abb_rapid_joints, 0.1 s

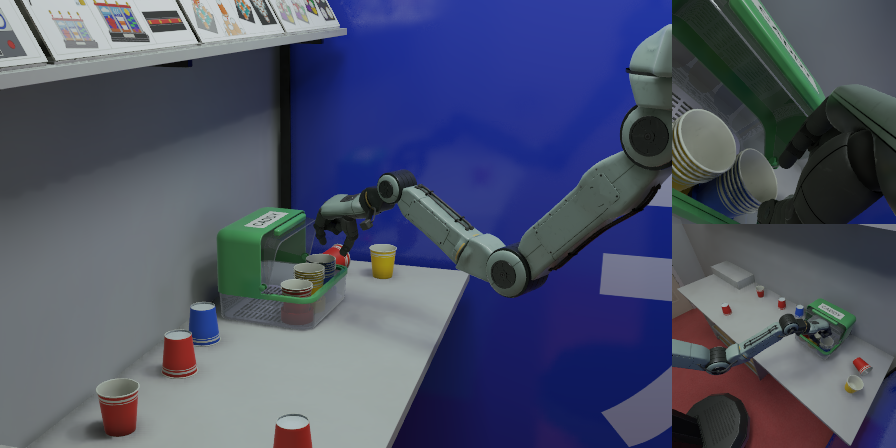R joints 15 36 80 0 -58 -20, 842 -202 154, 31 -30 -90, 95 2 32, 23, tips 19 26 149, 20 85 150, 8 52 85, -13 48 78. Torso joints 652. Base. Camera -158 1530 742, 48 -84 -26, -87 -50 1
MoveAbsJ [15.2,36.1,80.2,-0.2,-58.1,-19.6], vmax, fine, tool0;
g_MoveTo 23.3;
Set_thumb [19.5,26.4,148.9];
Set_index [19.7,85.1,150.1];
Set_middle [8.2,52.4,85.0];
Set_ring [-13.3,48.4,78.3];
Set_torso [651.6];
Set_base [0.0,0.0,0.0];

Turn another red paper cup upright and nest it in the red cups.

MoveAbsJ [15.4,34.2,86.2,7.7,-65.5,-20.5], vmax, fine, tool0;
g_MoveTo 38.5;
Set_thumb [19.5,14.4,148.9];
Set_index [19.7,96.1,150.1];
Set_middle [8.2,52.3,87.2];
Set_ring [-13.3,48.6,78.5];
